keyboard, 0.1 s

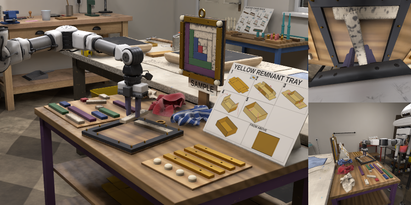R -79 552 1747, 0 100 -1, 85 0 -52, 31. Base. Camera 642, 0 28 96, 100 0 0

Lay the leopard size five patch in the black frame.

> d5 f4 s18 e3 x31
